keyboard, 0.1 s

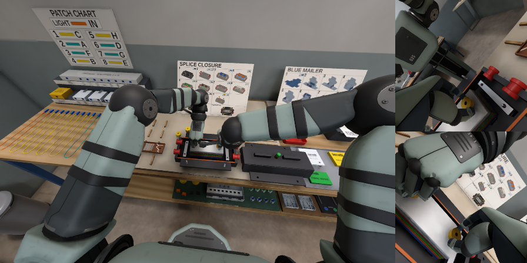R 97 483 340, -1 100 0, 12 0 99, 10, tips 13 23 104, 13 54 105, 5 37 53, -8 36 47. L -15 483 348, 0 100 0, 12 0 99, 10, tips 13 -23 104, 13 -53 105, 5 -38 53, -8 -36 47. Base. Head 6 49. Camera 583, 0 75 66, 100 0 0

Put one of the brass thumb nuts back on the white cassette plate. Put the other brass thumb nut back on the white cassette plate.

R> x10 thumb -1 -10 2 index -1 10 3 L> x10 thumb 0 9 3 index -1 -7 3
